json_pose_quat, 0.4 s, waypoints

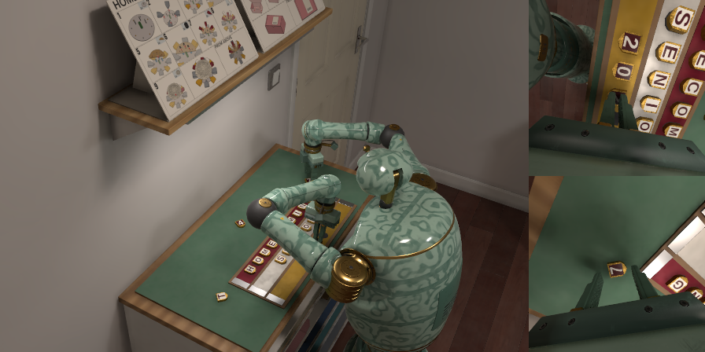R 562 -319 46, -1 0 -100, -83 55 0, 51. L 350 -36 42, -1 15 -99, 100 10 0, 8. Base. Camera -316 1269 1407, 45 -65 -61, -81 -59 3
{"right": {"position": [0.562, -0.319, 0.046], "rotation": [0.003, 0.474, -0.881, 0.000], "gripper": 0.051}, "left": {"position": [0.350, -0.036, 0.042], "rotation": [0.054, -0.671, -0.738, -0.052], "gripper": 0.008}, "base": [0.000, 0.000, 0.000]}

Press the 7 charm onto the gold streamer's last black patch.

{"left": {"position": [0.350, -0.036, 0.036], "gripper": 0.009}}
